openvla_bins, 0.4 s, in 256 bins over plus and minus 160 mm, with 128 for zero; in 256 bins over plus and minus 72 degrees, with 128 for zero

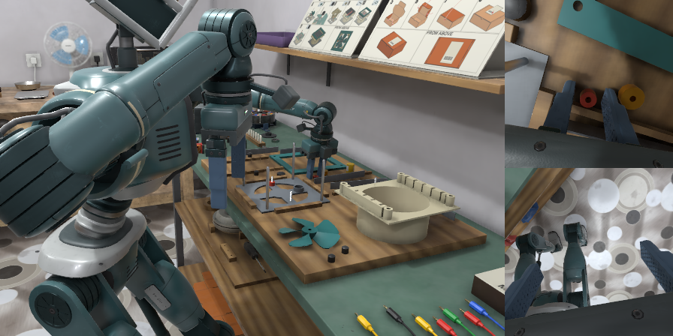R -33 22 649, -1 94 33, -18 32 -93, 110. L 202 20 1447, -8 88 46, 88 -16 45, 31. Base. Camera 1333, 1 -95 -33

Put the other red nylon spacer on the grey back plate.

128 128 128 128 128 128 255 128 129 128 128 128 128 0 128 128 128
